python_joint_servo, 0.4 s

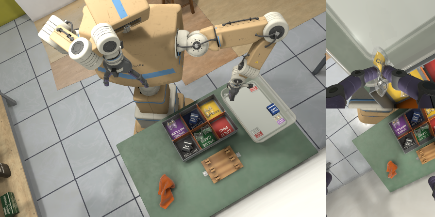R joints 154 -18 -125 51 69 108 -146, 252 44 618, 10 0 -100, 0 100 0, 126, tips 0 -74 146, 0 74 147. L joints 46 107 -112 133 -29 -24 -81, 43 458 108, -3 -6 -100, 100 3 -3, 2, tips 0 10 145, 0 -9 144. Torso joints 646. Base. Camera 658 331 1440, -36 -16 -92, -10 99 -13
right.servo_j([2.689, -0.313, -2.173, 0.892, 1.205, 1.878, -2.548])
right.gripper.move(0.126)
right.move_thumb(0.000, -0.074, 0.146)
right.move_index(0.000, 0.074, 0.147)
left.servo_j([0.807, 1.875, -1.956, 2.329, -0.513, -0.416, -1.414])
left.gripper.move(0.002)
left.move_thumb(0.000, 0.010, 0.145)
left.move_index(0.000, -0.009, 0.144)
torso.move(0.646)
base.move(0.000, 0.000, 0.000)

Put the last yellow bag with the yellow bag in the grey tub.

right.servo_j([2.690, -0.314, -2.172, 0.892, 1.205, 1.877, -2.548])
left.servo_j([0.811, 1.569, -1.740, 2.279, -0.822, -0.305, -0.526])
left.gripper.move(0.000)
left.move_thumb(0.000, 0.002, 0.141)
left.move_index(0.000, 0.002, 0.140)
